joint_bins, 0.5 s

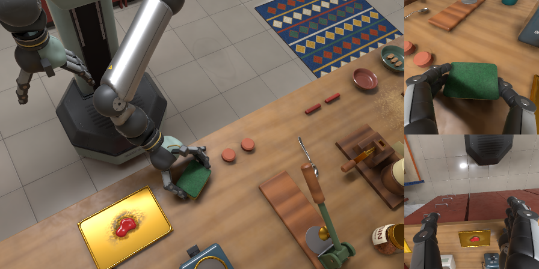R joints -29 139 54 121 -75 41 71, 430 -227 213, 0 0 -100, 0 100 0, 126, tips 0 -75 145, 23 74 147, 0 74 147, -23 74 147. L joints 98 -22 -125 47 -77 -18 -82, 726 -21 24, 65 40 -64, 47 -88 -7, 84, tips 0 53 145, 23 -46 147, 0 -48 147, -23 -95 136. Torso joints 606. Camera 943 -241 849, -34 34 -88, 53 84 12

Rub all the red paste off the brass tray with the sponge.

128 128 128 128 128 128 128 255 128 128 128 128 128 128 128 128 128 128 128 128 147 135 138 149 132 130 117 139 128 128 128 128 128 128 128 127 128 128 127 127 128
